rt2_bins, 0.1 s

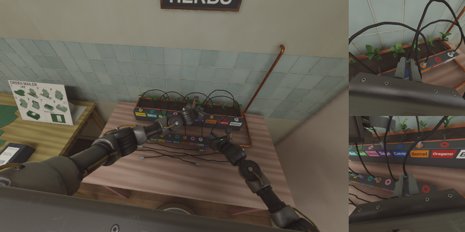R 560 -157 112, 78 33 -54, 38 -93 -3, 11. L 699 -81 181, 77 -40 -50, -51 -86 -11, 11. Base. Camera 125 9 802, 62 8 -78, 12 -99 0

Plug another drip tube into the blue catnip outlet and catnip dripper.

0 128 128 123 128 123 136 254 128 128 124 123 129 124 254 128 128 128
